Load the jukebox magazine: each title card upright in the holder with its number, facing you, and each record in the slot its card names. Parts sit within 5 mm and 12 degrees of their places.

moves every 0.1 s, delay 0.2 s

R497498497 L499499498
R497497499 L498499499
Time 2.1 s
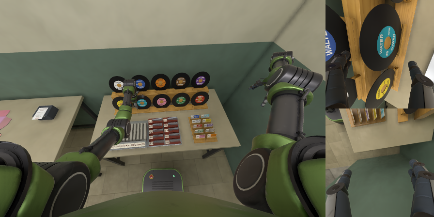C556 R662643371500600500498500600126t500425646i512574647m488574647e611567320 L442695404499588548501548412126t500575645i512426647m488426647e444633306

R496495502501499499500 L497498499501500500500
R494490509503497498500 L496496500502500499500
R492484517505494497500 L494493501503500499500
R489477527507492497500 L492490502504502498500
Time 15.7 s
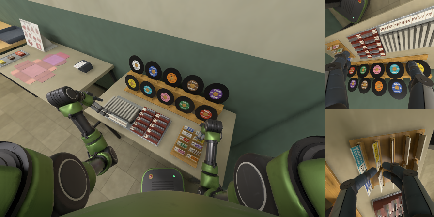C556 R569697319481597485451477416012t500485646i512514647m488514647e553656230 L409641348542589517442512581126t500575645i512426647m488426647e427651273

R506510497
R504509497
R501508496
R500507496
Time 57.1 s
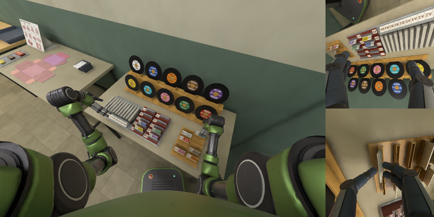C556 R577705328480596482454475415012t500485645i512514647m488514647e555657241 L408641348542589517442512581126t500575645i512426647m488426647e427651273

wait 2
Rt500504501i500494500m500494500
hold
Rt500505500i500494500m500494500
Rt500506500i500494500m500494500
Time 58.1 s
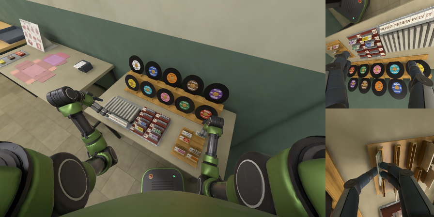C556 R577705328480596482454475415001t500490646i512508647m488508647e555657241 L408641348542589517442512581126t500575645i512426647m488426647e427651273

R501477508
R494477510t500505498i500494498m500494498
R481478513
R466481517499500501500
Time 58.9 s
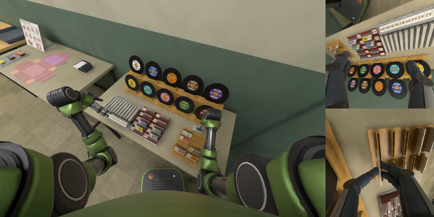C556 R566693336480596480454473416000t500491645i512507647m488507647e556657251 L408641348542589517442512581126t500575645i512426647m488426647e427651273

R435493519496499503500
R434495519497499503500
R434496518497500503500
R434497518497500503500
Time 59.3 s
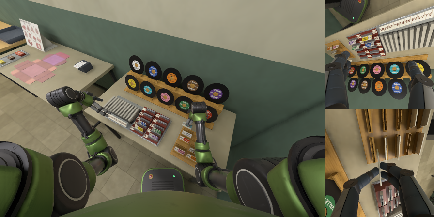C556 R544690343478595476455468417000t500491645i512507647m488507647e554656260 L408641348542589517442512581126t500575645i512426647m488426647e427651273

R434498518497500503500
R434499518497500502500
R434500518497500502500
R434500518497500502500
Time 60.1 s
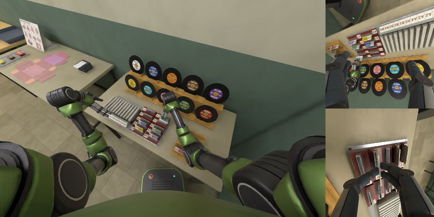C556 R499690356474591469457460419000t500491645i512507647m488507647e539648283 L408641348542589517442512581126t500575645i512426647m488426647e427651272

R440504519
R448506517
R459507513
R473507508
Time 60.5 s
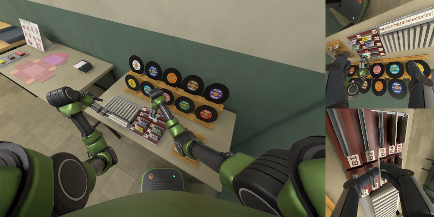C556 R477692363472590467458457420000t500491645i512507647m488507647e527638293 L409641348542589517442512581126t500575645i512426647m488426647e427651272

R485506504
R494504502
hold
R501500499
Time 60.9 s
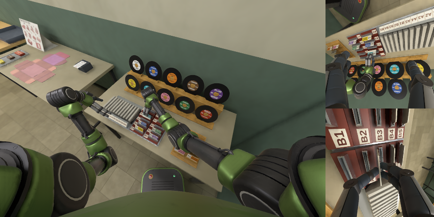C556 R468694366472590467458457420000t500491645i512507647m488507647e523634297 L409641347542589517442512581126t500575645i512426647m488426647e428651272

hold
hold
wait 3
R502499499
hold
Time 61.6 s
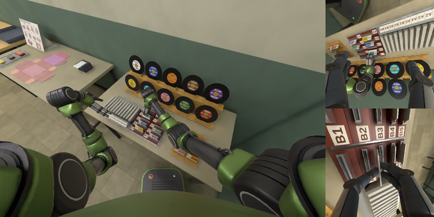C556 R467695366472590467458458420000t500491645i512507647m488507647e522634297 L409641348542589517442512581126t500575645i512426647m488426647e427651272

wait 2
R501499498
R500500496
R498500494
R497500493499500500500
R497499492
R498500493
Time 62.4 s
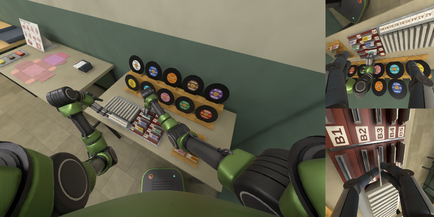C556 R467695365472590467458458420000t500491645i512507647m488507647e522634296 L409641347542589517442512581126t500575645i512426647m488426647e427651272

R499502494
R499504496
R499505496
R500505497t500504499i500494497m500494497
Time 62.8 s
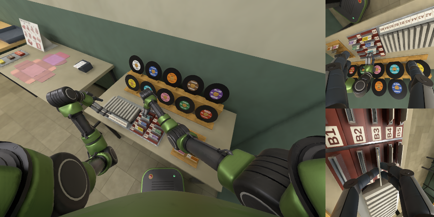C556 R466695363472590466458457420000t500491645i512507647m488507647e522635296 L409641348542589517442512581126t500575645i512426647m488426647e427651272

R500506497
R500506497
R500506496
R500506496
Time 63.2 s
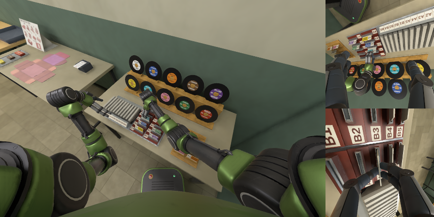C556 R465697362472590466458457420000t500491645i512507646m488507646e522635295 L409641348542589517442512581126t500575645i512426647m488426647e427651272

R500506497
hold
hold
hold
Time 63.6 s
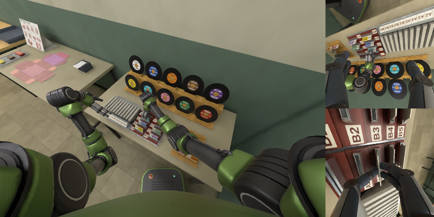C556 R465700362472590466458457420000t500491645i512507646m488507646e522635295 L409641348542589517442512581126t500575645i512426647m488426647e427651272

R501499498t500504498i500496498m500496498
Rt500501500i500499500m500499500
Rt500499500i500501500m500501500
R501499499t500498500i500502500m500502500
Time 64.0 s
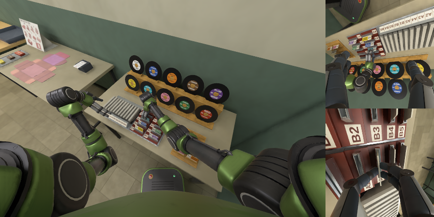C556 R465700361472590466458457420000t500491645i512507646m488507646e522635295 L409641348542589517442512581126t500575645i512426647m488426647e427651272

Rt500496500i500503500m500503500
Rt500495500i500504500m500504500
Rt500497500i500504500m500504500
Ri500503500m500504500
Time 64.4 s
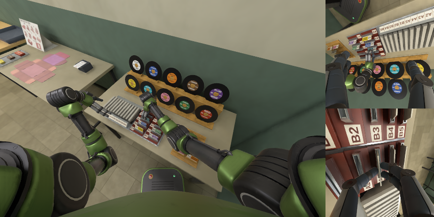C556 R465700361472590466458457420006t500487645i512510647m488510647e522635295 L409641348542589517442512581126t500575645i512426647m488426647e427651272

R501498499i500502500
R502494500
R504490502
R508484501
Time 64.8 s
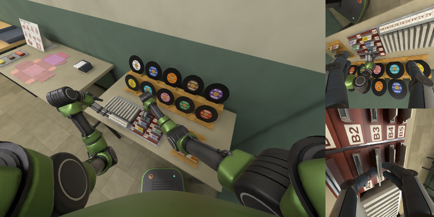C556 R465700362472590466458457420011t500485645i512513647m488514647e522635295 L409641348542589517442512581126t500575645i512426647m488426647e427651272

R515482498
R526483490501500500500
R538486480
R549490470502500499500
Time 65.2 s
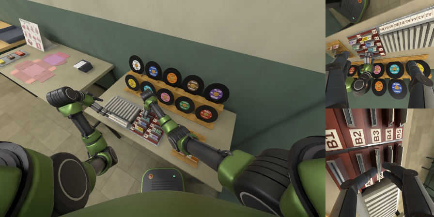C556 R468695362472590466458457420011t500485645i512513647m488514647e523636294 L409641347542589517442512581126t500575645i512426647m488426647e428651272

R556494464502500498500
R559498460503500498500
R560501459503500498500
R560504459503500498500
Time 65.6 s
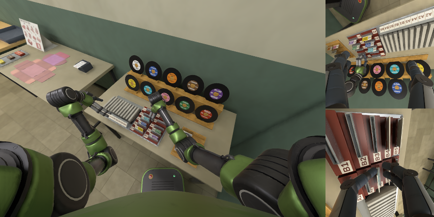C556 R484692353473591469457460419011t500485645i512514647m488514647e533646284 L409641347542589517442512581126t500575645i512426647m488426647e427651272

R559505459503500498500
R559506458503500498500
R559506458503500498500
R559505458503500497500
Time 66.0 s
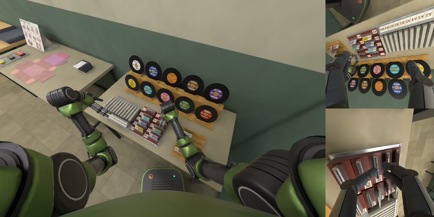C556 R506694338475593474456465417011t500485645i512514647m488514647e548656261 L408641348542589517442512581126t500575645i512426647m488426647e427651272

R559505458503500497500
R558505458503500498500
R558505458503500498500
R558505458503500498500
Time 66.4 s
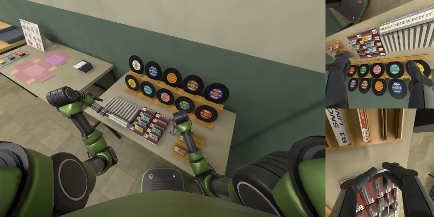C556 R526696324477595477455469416011t500485645i512514647m488514647e557657242 L408641348542589517442512581126t500575645i512426647m488426647e427651273

R558505458503501497500
R557505458503501498500
R554506459502500498500
R547508463502500498500
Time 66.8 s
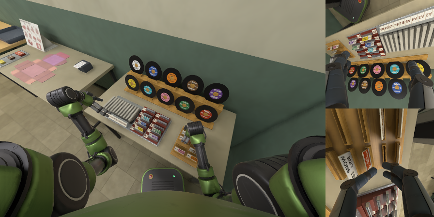C556 R546697310479596481454473416011t500485645i512514647m488514647e558654221 L408641348542589517442512581126t500575645i512426647m488426647e427651273

R537510468
R523513476
R512515484
R503515490
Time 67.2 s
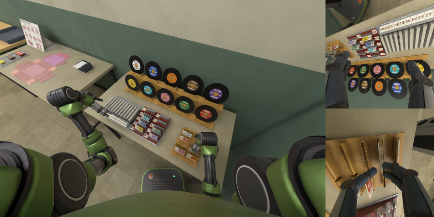C556 R559700299480596483453475415011t500485645i512514647m488514647e551650209 L408641348542589517442512581126t500575645i512426647m488426647e427651273

R500513493
R499509495
hold
hold
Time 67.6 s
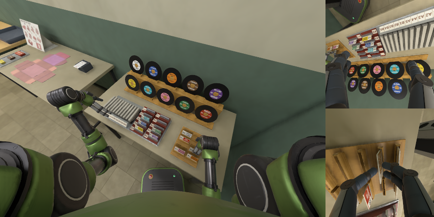C556 R560705296481596482453475415011t500485645i512514647m488514647e550649206 L408641348542589517442512581126t500575645i512426647m488426647e427651273

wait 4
R500500500
hold
hold
hold
Rt500504500i500496500m500496500
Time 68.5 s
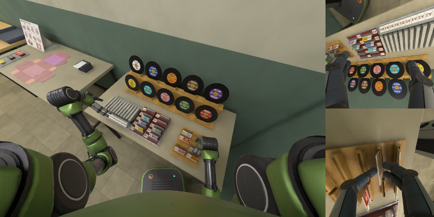C556 R560706297481597482453475415011t500485645i512514647m488514647e550649206 L408641348542589517442512581126t500575645i512426647m488426647e427651273

Rt500505500i500495500m500495500
R501499499t500505500i500495500m500495500
Rt500505500i500495500m500495500
Rt500505500i500495500m500495500
R501495501t500502499i500498499m500498499
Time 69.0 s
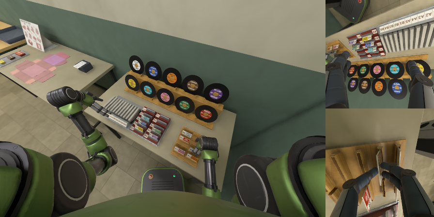C556 R560706296481597482453475415002t500490646i512509647m488510647e550649206 L408641348542589517442512581126t500575645i512426647m488426647e427651273

R502490502t500504498i500496498m500496498
R503483505t500506496i500495497m500495497
R503479507
R498476512t500507497i500494498m500495498
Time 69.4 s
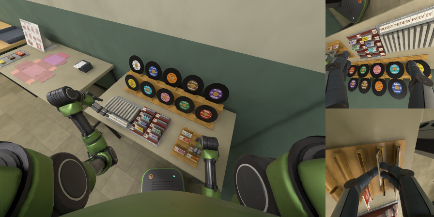C556 R560704297481597482453475415000t500491646i512508647m488508647e550649207 L408641348542589517442512581126t500575645i512426647m488426647e427651273

R490475518i500494498
R476478526499500501500t500506498
R464482533497500502500
R454487538496499503500
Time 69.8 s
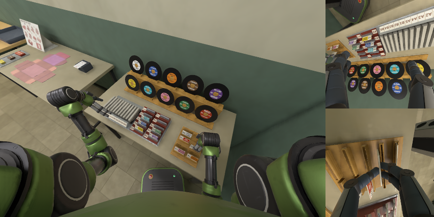C556 R559697301481597482453475415000t500492645i512508647m488508647e552651211 L408641348542589517442512581126t500575645i512426647m488426647e427651273

R449491541495499503500
R447495542495499503500
R446498541495500503500
R446500540495500503500
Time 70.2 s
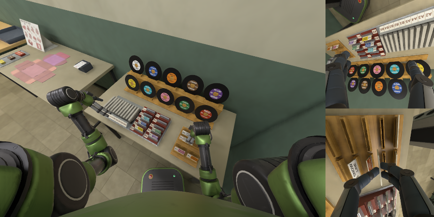C556 R545692313479595479455471416000t500492645i512508647m488508647e558656227 L408641348542589517442512581126t500575645i512426647m488426647e427651273

R446500540495500504500
R446500541496499504500
R446500541496499504500
R447501540496500503500
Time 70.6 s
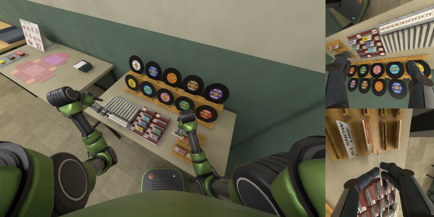C556 R527692327476593472456464418000t500492645i512508647m488508647e555657248 L408641348542589517442512581126t500575645i512426647m488426647e427651273

R449501539497500503500
R455502534498500502500
R463502528
R475504519
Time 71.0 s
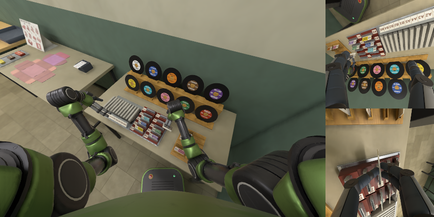C556 R507692342473590467458458420000t500492645i512508647m488508647e545653270 L408641348542589517442512581126t500575645i512426647m488426647e427651272

R485506511
R494505504
hold
hold
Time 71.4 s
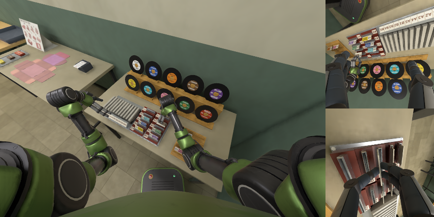C556 R498694349472590466458457420000t500492645i512508647m488508647e542651276 L409641348542589517442512581126t500575645i512426647m488426647e427651272

hold
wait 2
R500500498
R499500496500501500500
R498500494
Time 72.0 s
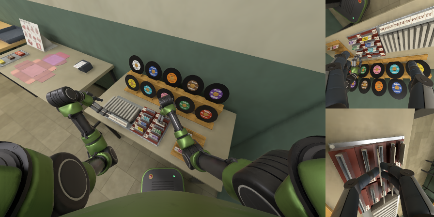C556 R497694349472590467458457420000t500492645i512508647m488508647e542651276 L408641348542589517442512581126t500575645i512426647m488426647e427651272

R498500493501502499500
R498501493
R498503494
R499505496
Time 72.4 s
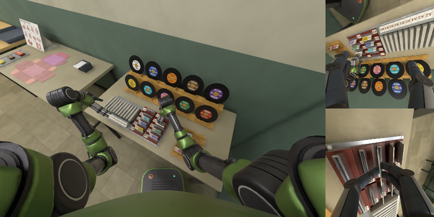C556 R497695348472590467457458420000t500492645i512508647m488508647e542651274 L408641348542589517442512581126t500575645i512426647m488426647e427651272

R499506497
R500506497
R500506496
R500506496
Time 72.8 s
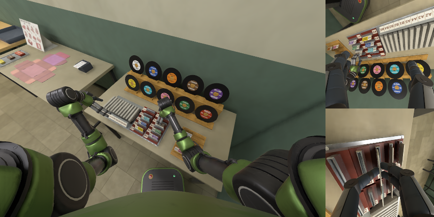C556 R496696347472591468456459420000t500492645i512508647m488508647e542652274 L408641348542589517442512581126t500575645i512426647m488426647e427651272

R499506496
R499506497
R500506497t500505498i500493497m500494498
R500504498
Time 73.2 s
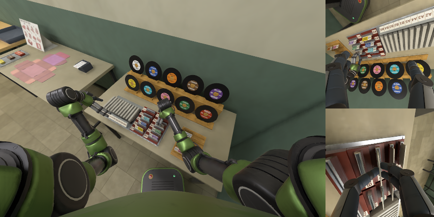C556 R495699346472591468456458420000t500492645i512508647m488508647e542652273 L408641348542589517442512581126t500575645i512426647m488426647e427651272

hold
hold
hold
Rt500503499i500497499m500497499
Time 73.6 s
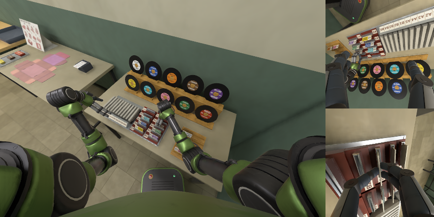C556 R495700345472591468456458420000t500492645i512508647m488508647e542652272 L408641348542589517442512581126t500575645i512426647m488426647e427651272

Rt500501500i500500501m500499500
Rt500498500i500502500m500502500
Rt500497500i500503500m500503500
Rt500496499i500504499m500504499
Rt500495500i500504500m500504500
hold
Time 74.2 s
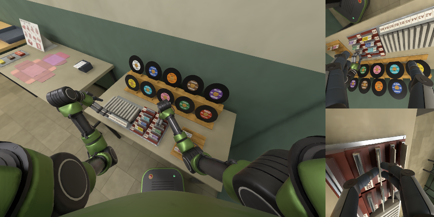C556 R495700345472591468456458420002t500490645i512510647m488510647e542652272 L408641348542589517442512581126t500575645i512426647m488426647e427651272

Ri500502500m500502500
R502497500
R503493501
R505487502
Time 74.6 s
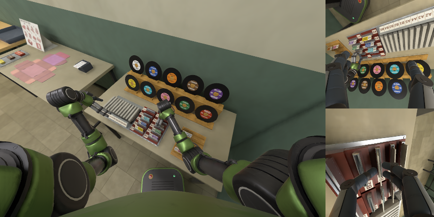C556 R495700345472591468456458420011t500485645i512514647m488514647e542652272 L408641348542589517442512581126t500575645i512426647m488426647e427651272

R508482501
R516480495
R526482485501500499500
R536486474
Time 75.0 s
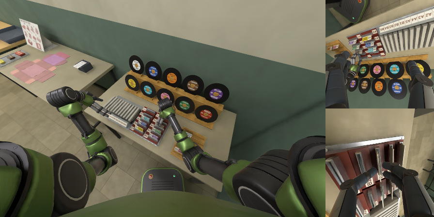C556 R497696346472591468456458420011t500485645i512514647m488514647e542652273 L409641348542589517442512581126t500575645i512426647m488426647e427651272

R544491464502500498500
R548497457503500498500
R549502453504500498500
R549505452504500498500
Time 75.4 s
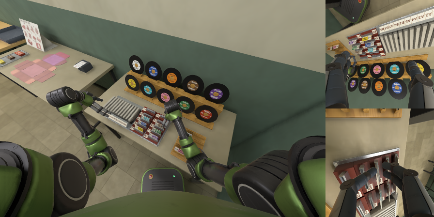C556 R509692337473592470456461420011t500485645i512514647m488514647e547655265 L409641348542589517442512581126t500575645i512426647m488426647e427651272

R548507452504500498500
R547508451504500497500
R547508450504500497500
R546508450504499497500
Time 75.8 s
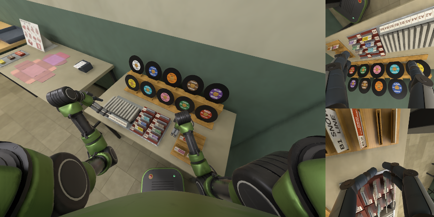C556 R527694320476594475454466418011t500485645i512514647m488514647e558657239 L408641348542589517442512581126t500575645i512426647m488426647e427651273

R546507449504499498500
R544507449504500498500
R543508449503500498500
R538509453503500498500
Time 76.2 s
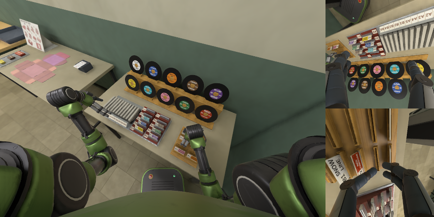C556 R542696303478595480454472416011t500485645i512514647m488514647e561653216 L408641348542589517442512581126t500575645i512426647m488426647e427651273

R530511460
R520513470
R510515480500500499500
R504516487
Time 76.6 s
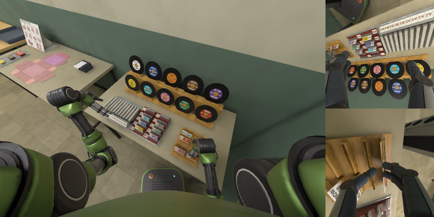C556 R553699291479596482454474415011t500485645i512514647m488514647e557647201 L408641348542589517442512581126t500575645i512426647m488426647e427651273

R500515492
R499511495
hold
hold
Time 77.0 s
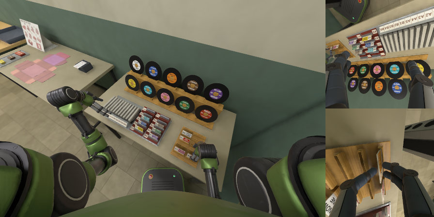C556 R554705286480596482453475415011t500485645i512514647m488514647e554643195 L408641348542589517442512581126t500575645i512426647m488426647e427651273

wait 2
Rt500504500i500495500m500495500
hold
Rt500504500i500495500m500495500
Rt500504500i500494500m500495500
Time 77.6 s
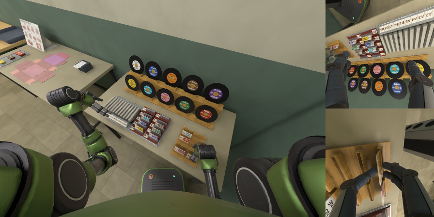C556 R554706286480596482453475415008t500487645i512512647m488512647e555643195 L408641348542589517442512581126t500575645i512426647m488426647e427651273

Rt500504500i500494500m500495500
Rt500501500i500499500m500499500
Rt500503498i500497498m500498498
R501500499t500506497i500495497m500496498
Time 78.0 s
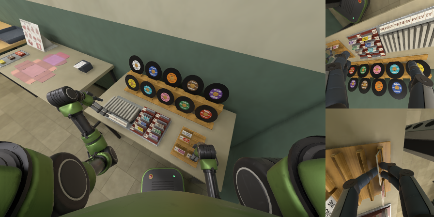C556 R554706286480596482453475415001t500490646i512508648m488508647e555643195 L408641348542589517442512581126t500575645i512426647m488426647e427651273

R501497500m500496498
R502493501i500494497m500495498
R503486503t500506498
R504480506
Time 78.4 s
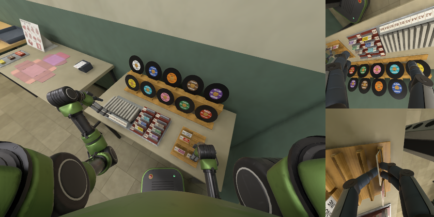C556 R554705286480596482453475415000t500491645i512508647m488507646e555643195 L408641348542589517442512581126t500575645i512426647m488426647e427651273

R502475512i500495498
R497472521
R487472532
R477474543
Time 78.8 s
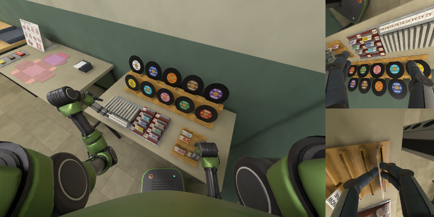C556 R555699289480596482453475415000t500491645i512507647m488507646e554645199 L408641348542589517442512581126t500575645i512426647m488426647e427651273

R468478550
R462482554499500501500
R458486554498500502500
R456488553497500502500
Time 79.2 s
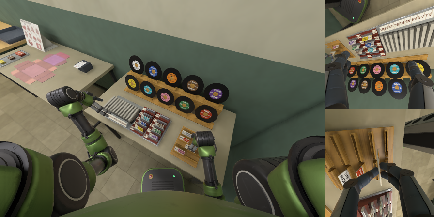C556 R548691301481596482453475415000t500491645i512507647m488507646e559652212 L408641348542589517442512581126t500575645i512426647m488426647e427651273

R454490551497500502500
R452491550497499502500
R451493550497499502500
R450495549497500502500
